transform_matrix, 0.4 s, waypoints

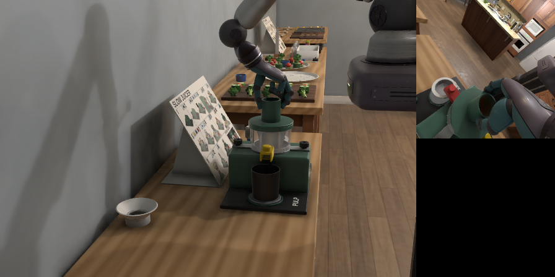R 362 -173 256, 1 -1 -100, -93 -36 -1, 48, tips 13 14 124, 25 77 125, 6 78 125, -10 43 56, -22 42 51. Base. Camera 198 1226 603, 23 -92 -30, -97 -24 -3
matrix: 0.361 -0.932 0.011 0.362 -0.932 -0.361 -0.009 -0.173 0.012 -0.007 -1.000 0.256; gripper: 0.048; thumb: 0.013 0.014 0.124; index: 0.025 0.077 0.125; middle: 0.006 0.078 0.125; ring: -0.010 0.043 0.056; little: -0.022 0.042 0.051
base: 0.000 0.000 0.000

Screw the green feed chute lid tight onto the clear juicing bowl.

matrix: -0.126 -0.992 0.007 0.361 -0.992 0.126 -0.012 -0.174 0.011 -0.008 -1.000 0.255; gripper: 0.033; thumb: 0.020 0.044 0.117; index: 0.022 0.062 0.122; middle: 0.005 0.064 0.121; little: -0.021 0.042 0.051
